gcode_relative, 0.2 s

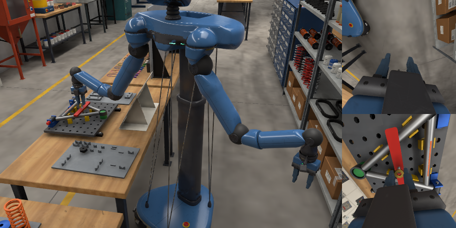R 223 -699 141, 0 0 -100, 54 -84 0, 26. L 37 745 173, 0 1 -100, 0 100 1, 47. Base. Camera 1098 996 1028, -63 -61 -48, -68 73 -2

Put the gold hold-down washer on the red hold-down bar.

T1 G91 G1 X0.2 Y0.3 Z-3.4 A0.0 B0.0 C0.0 S16.6
